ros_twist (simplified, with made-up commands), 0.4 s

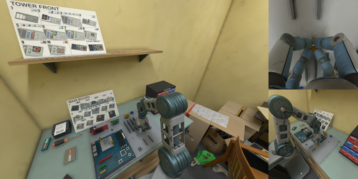R 430 -187 61, 1 0 -100, 70 71 1, 10, tips 0 -14 156, 15 0 156, 0 15 156, -14 0 156. Base. Camera 19 118 739, 76 -44 -48, -50 -87 0

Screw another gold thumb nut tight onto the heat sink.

twist: {linear: {x: 0.002, y: 0.051, z: 0.077}, angular: {x: 0.00, y: 0.00, z: 0.39}}
gripper: {position: 0.000}
thumb: {thumb_x: 0.000, thumb_y: 0.003, thumb_z: -0.002}
index: {index_x: -0.003, index_y: 0.000, index_z: -0.005}
middle: {middle_x: 0.000, middle_y: -0.003, middle_z: -0.005}
ring: {ring_x: 0.006, ring_y: 0.000, ring_z: -0.007}
cmd_vel: {linear: {x: 0.000, y: 0.000}, angular: {z: 0.000}}
